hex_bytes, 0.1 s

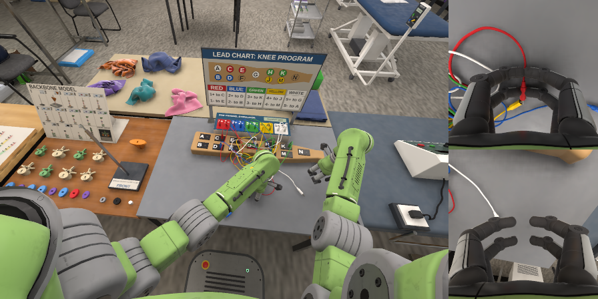R 409 697 343, 0 100 1, 98 0 21, 19, tips 19 -18 130, 18 17 131, -18 18 131, -18 -18 131. L 143 784 317, 0 100 0, -45 0 -89, 0, tips 19 7 130, 18 -4 130, -18 -9 129, -18 10 129. Base. Camera 1541, 0 82 58, 100 0 0

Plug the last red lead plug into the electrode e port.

800800800800800800D9C800800800800800800800800800800800800800800800800800800FFF800800800800800800800800800800800800800800800
